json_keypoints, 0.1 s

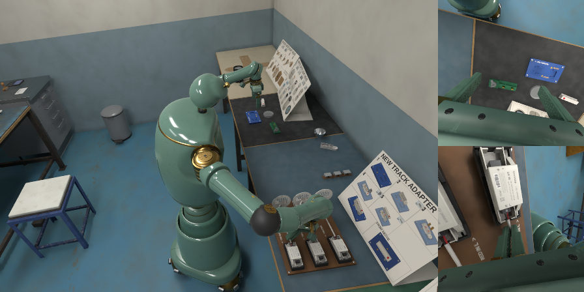R 382 -388 39, -46 4 -89, -89 -4 46, 4. L 422 440 213, 0 -1 -100, 0 100 -1, 110. Base. Camera 117 -1010 1055, 3 79 -62, 99 -11 -10
{"right": {"points": [436.5, -392.7, 145.5, 392.3, -387.1, 33.5, 370.8, -388.1, 44.6]}, "left": {"points": [422.4, 441.1, 332.8, 422.3, 505.2, 212.4, 422.2, 375.2, 213.2]}, "base": [0.0, 0.0, 0.000]}

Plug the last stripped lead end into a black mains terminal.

{"right": {"points": [432.0, -397.4, 146.6, 390.3, -392.9, 33.8, 372.1, -393.5, 42.3]}, "left": {"points": [421.9, 439.4, 333.8, 421.9, 503.8, 213.4, 421.8, 373.8, 214.1]}, "base": [0.1, 0.0, 0.000]}
